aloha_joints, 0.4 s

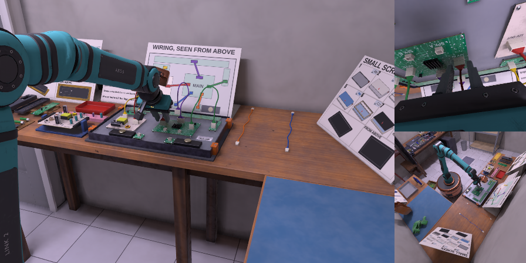R joints -7 8 105 1 33 -2, 834 97 863, 55 8 -83, -15 99 0, 28. Base. Camera -105 -508 1347, 81 40 -44, 44 -90 -1
[-0.121, 0.142, 1.825, 0.024, 0.582, -0.043, 0.25, 0.000, 0.000, 0.000]

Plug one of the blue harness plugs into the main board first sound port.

[-0.119, 0.069, 1.869, 0.024, 0.612, -0.045, 0.25, 0.000, 0.000, 0.001]
